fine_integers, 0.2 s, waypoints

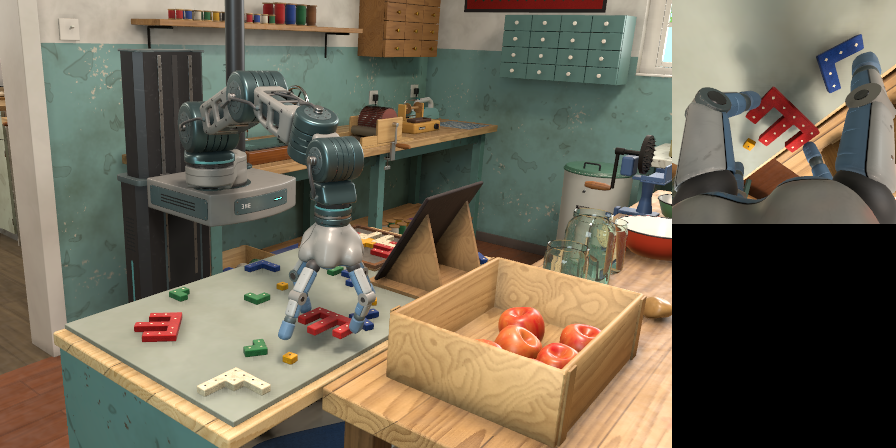R 676 -288 62, 0 0 -100, 100 0 0, 88, tips 0 -53 157, 111 0 149, 0 54 157, -106 0 151. Base. Camera 1306 -1052 507, -61 74 -28, 77 64 3
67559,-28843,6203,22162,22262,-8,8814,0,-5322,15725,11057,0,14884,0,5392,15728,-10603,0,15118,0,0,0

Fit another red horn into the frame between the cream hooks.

65000,-25769,6203,22077,22317,-1,7333,0,-4765,15661,10723,0,15074,0,4534,15622,-10531,0,15155,16,1,-6
